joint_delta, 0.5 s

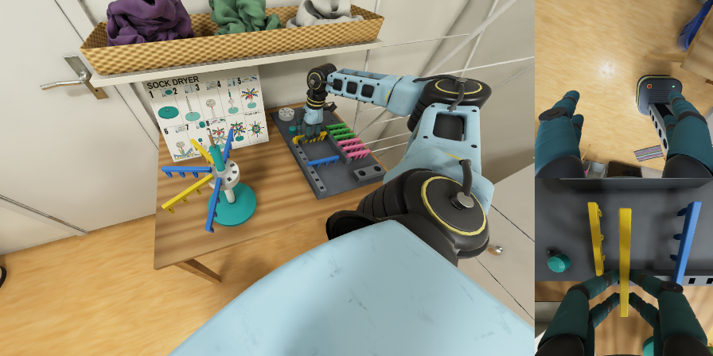R joints 100 80 -111 85 -85 78 23, 449 -503 97, 2 4 -100, -94 34 -1, 5, tips 19 -10 130, 19 12 131, -19 11 130, -19 -11 130. L joints 22 102 -11 123 -74 94 -60, 353 377 237, 0 0 -100, 0 -100 0, 112, tips 19 66 131, 19 -66 131, -19 -66 131, -19 66 131. Torso joints 631. Base. Head -38 54. Camera 110 -46 572, 46 -36 -81, -62 -79 0

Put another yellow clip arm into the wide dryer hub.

R582479518688498595637495t500519491i500471483m500474485r500525485 L500500501500500501500500 B500500500
